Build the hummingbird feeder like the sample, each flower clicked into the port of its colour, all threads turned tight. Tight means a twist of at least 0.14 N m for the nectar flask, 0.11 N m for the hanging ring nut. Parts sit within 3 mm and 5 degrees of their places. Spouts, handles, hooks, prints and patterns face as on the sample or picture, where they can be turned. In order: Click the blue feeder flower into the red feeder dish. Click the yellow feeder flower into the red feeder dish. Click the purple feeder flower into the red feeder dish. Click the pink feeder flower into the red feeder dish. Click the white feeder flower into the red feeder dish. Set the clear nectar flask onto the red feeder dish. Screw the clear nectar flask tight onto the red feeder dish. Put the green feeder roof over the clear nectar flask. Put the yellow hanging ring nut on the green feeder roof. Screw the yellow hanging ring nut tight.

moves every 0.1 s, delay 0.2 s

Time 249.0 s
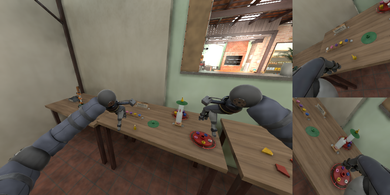C522 R573576347500600500503500600096t515488623i521606624m504606625r487607622l472604602e624569277 L463587368500600500497500400096t515512623i521394624m504394625r487393622l472396602e404578303 E502522

hold
R500498500 L500498500
R500493500e500493500 L500493500e500493500
R500486500e500485500 L500486500e500486500
R500479499e500480500 L500480499e500480500
R500475499e499478501 L500475499e501477501
R499474500e499477502 L500473499e501476501
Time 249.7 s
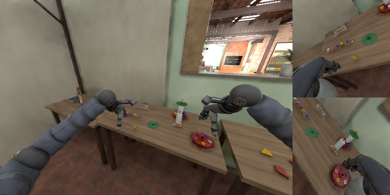C522 R574575348500600500503500600096t515488623i521606624m504606625r487607622l472604602e624570277 L463586368500600500497500400096t515512623i521394624m504394625r487393622l472396602e404578303 E502522

R500477500e499478501 L500477500e500478500
R500478500e500478500 L500478500e500478500
R500478500e500478500 L500479500e500478500
R500479499e500479500 L500479500e500479500
R500481499e500480499 L500480500e500480500
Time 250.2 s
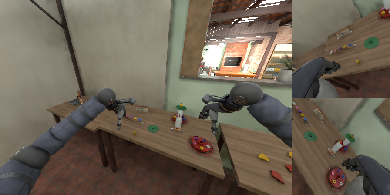C522 R573574348500600500503500600096t515488623i521606624m504606625r487607622l472604602e624569278 L463585368500600500497500400096t515512623i521394624m504394625r487393622l472396602e405577304 E502522

R500479500e500478500 L500478500e500479500
R500478500e500478500 L500479500e500479500
R500479500e500479500 L500480500e500479500
R500481500e500480499 L500481500e499480500
R500484500e501482499 L500483499e499482499
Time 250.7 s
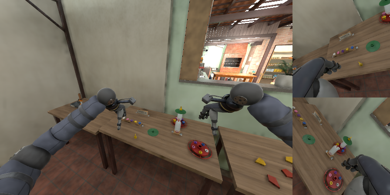C522 R573574347500600500503500600096t515488623i521606624m504606625r487607622l472604602e624569278 L463585368500600500497500400096t515512623i521394624m504394625r487393622l472396602e405577304 E502522

R500489500e501486498 L500489499e499487498
hold
hold
L499500501
hold
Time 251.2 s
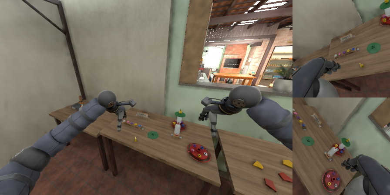C522 R573577348500600500503500600096t515488623i521606624m504606625r487607622l472604602e624570277 L463587368500600500497500400096t515512623i521394624m504394625r487393622l472396602e404578303 E502522

hold
B501500499
B506500497
B515500493
B526500488
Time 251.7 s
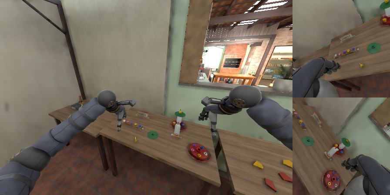C522 R573576348500600500503500600096t515488623i521606624m504606625r487607622l472604602e624570277 L463587368500600500497500400096t515512623i521394624m504394625r487393622l472396602e404578303 E502522

B535499483
B543499479
R502501502 L502501503 B550499476
B556499474
B561498471
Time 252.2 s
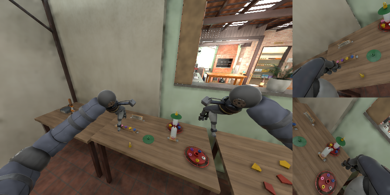C522 R573576348500600500503500600096t515488623i521606624m504606625r487607622l472604602e623570275 L463587368500600500497500400096t515512623i521394624m504394625r487393622l472396602e404578300 E502522

B564498469
B566498469
B566498470
B565498470
B562498471
